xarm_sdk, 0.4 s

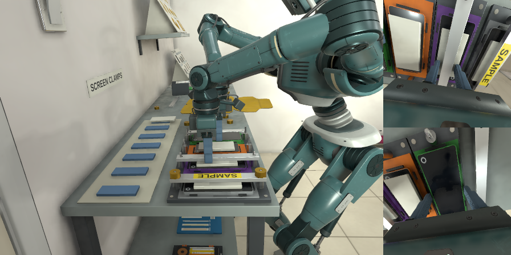R 395 27 32, 0 0 -100, -30 -95 0, 78. L 480 197 41, 0 1 -100, 30 95 1, 35. Base. Camera 639 795 343, -18 -92 -34, -97 22 -7
right.set_servo_cartesian([395.4, 27.1, 32.0, -179.8, 0.1, -17.6])
right.set_gripper_position(603)
left.set_servo_cartesian([480.3, 196.8, 41.1, 179.6, 0.0, 162.6])
left.set_gripper_position(274)
base.move(0.0, 0.0, 0.0)

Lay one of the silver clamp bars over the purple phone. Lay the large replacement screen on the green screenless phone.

right.set_servo_cartesian([396.0, 27.1, 35.9, -180.1, 0.2, -17.6])
right.set_gripper_position(279)
left.set_servo_cartesian([480.3, 196.8, 41.2, 179.6, 0.1, 162.5])
